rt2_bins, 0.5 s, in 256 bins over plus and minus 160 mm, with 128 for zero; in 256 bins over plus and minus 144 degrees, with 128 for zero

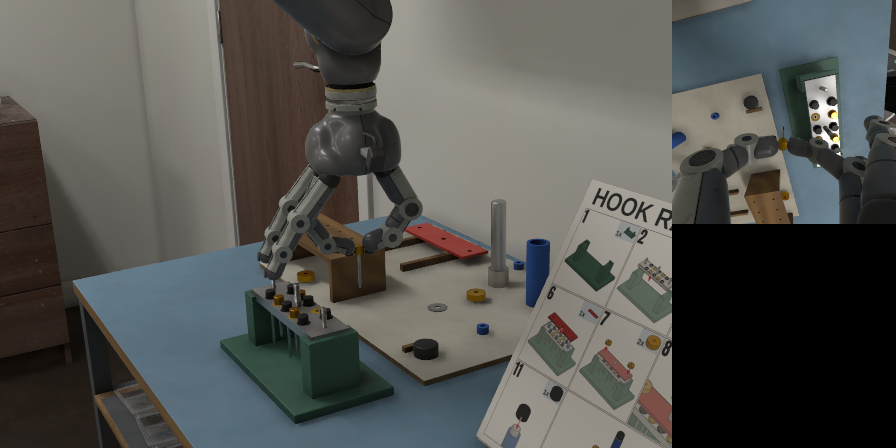R 559 -211 153, 0 1 -100, -94 33 0, 9, tips 0 -19 157, 30 109 169, 0 14 160, -30 108 169. Base. Camera -24 -1138 540, 49 82 -31, 85 -53 -5

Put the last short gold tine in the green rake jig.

0 124 121 126 128 128 128 255 128 128 128 128 128 128 128 128 128 128 128 128 128 128 128
